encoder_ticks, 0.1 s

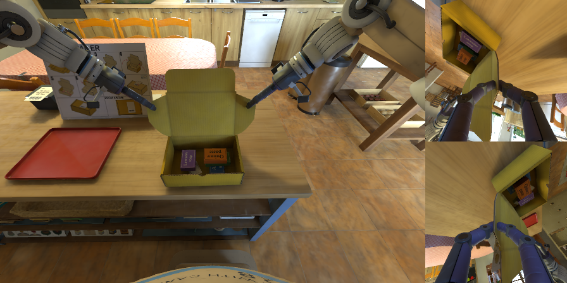R joints 99 22 -73 54 -83 22 -13, 526 -120 184, 8 62 -78, -79 52 33, 0, tips 0 -6 145, 0 6 146. L joints 112 40 -102 79 -57 36 9, 513 190 185, 15 -61 -78, 73 60 -33, 0, tips 0 7 145, 0 -6 146. Torso joints 464. Base. Head 0 48. Camera 106 0 481, 66 0 -75, 0 -100 0
3169,2301,1221,2664,1103,2303,1902,0,0,-6,145,0,6,146,3322,2502,882,2944,1401,2455,2148,0,0,7,145,0,-6,146,464,0,0,2048,2048,2595

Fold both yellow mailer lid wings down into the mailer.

3222,2292,1193,2847,1098,2182,2234,0,0,22,127,0,-32,116,3374,2456,912,3048,1308,2313,2388,0,0,-21,127,0,34,116,464,0,0,2048,2048,2594
